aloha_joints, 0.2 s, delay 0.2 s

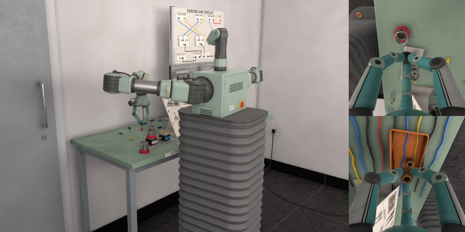R joints 86 89 -92 65 -119 102 -26, 319 -722 116, 0 1 -100, -86 50 1, 18, tips 0 -16 146, 14 8 146, -16 9 146. L joints 98 37 -95 119 -118 105 78, 423 142 175, 0 0 -100, 86 50 0, 7, tips 0 10 145, 10 -6 146, -10 -6 146. Torso joints 381. Base. Camera -776 1480 632, 57 -79 -23, -81 -59 0
[1.705, 0.651, -1.652, 2.074, -2.061, 1.837, 1.364, 0.05, 0.000, 0.010, 0.145, 0.010, -0.006, 0.146, -0.010, -0.006, 0.146, 1.495, 1.554, -1.603, 1.135, -2.071, 1.778, -0.447, 0.12, 0.000, -0.016, 0.146, 0.014, 0.008, 0.146, -0.016, 0.009, 0.146, 0.381, 0.000, 0.000, 0.000]

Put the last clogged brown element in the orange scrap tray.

[1.705, 0.651, -1.652, 2.075, -2.061, 1.837, 1.364, 0.19, 0.000, -0.013, 0.130, -0.024, 0.009, 0.118, 0.024, 0.010, 0.118, 1.444, 1.541, -1.629, 1.105, -1.999, 1.676, -0.423, 0.02, 0.000, -0.008, 0.142, 0.004, 0.001, 0.141, -0.005, 0.003, 0.141, 0.381, 0.000, 0.000, 0.000]
